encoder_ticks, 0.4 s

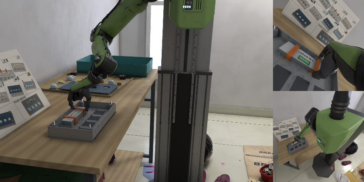R joints -33 43 118 -100 115, 217 -449 54, -6 -7 -100, -11 -99 8, 31, tips 15 14 124, 15 76 125, 6 45 63, -10 43 56. Torso joints 799. Base. Camera 1315 -109 461, -95 -9 -28, -10 100 2
1675,2542,3390,908,3355,31,15,14,124,15,76,125,6,45,63,-10,43,56,799,0,0,2048

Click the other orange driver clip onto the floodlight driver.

1666,2557,3413,900,3357,32,15,15,124,15,79,125,6,45,68,-10,42,60,799,0,0,2048
